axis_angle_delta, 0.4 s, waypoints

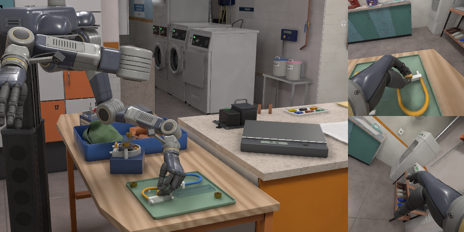R 82 -629 424, 0 -34 -94, 14 -93 34, 96, tips 15 -12 123, 21 106 124, 4 106 125, -13 107 122, -28 104 102. L 402 -153 44, -41 -28 -87, -56 83 0, 5, tips 15 -36 125, 24 -56 127, 7 -57 126, -10 -40 64, -22 -39 58. Base. Camera 451 -1596 699, 0 97 -26, 100 1 1

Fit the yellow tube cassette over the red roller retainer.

right position: 0.0 0.0 0.0
left position: 0.1 0.2 2.8; rotation: 0.14 0.03 0.99 0.2; gripper: 0.0; thumb: 0.2 -1.7 -0.6; index: -0.2 1.0 -0.4; middle: -0.1 0.6 -0.4; ring: 0.0 0.0 -0.4; little: 0.1 -0.1 -0.4
base: 0.0 0.0 0.0
